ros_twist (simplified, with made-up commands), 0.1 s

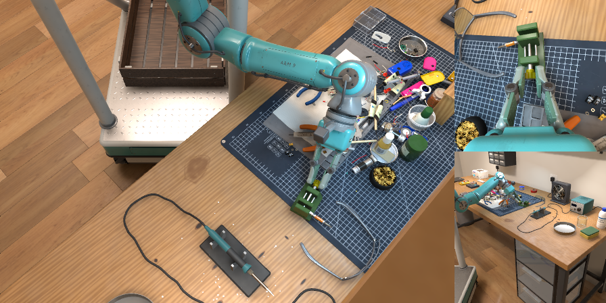R 785 440 33, 66 -25 -70, -53 -83 -20, 16. Camera 1132 247 858, -45 -1 -89, -1 100 -1

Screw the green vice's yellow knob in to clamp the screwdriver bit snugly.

twist: {linear: {x: -0.006, y: 0.000, z: 0.008}, angular: {x: 0.03, y: 0.02, z: 0.03}}
gripper: {position: 0.026}
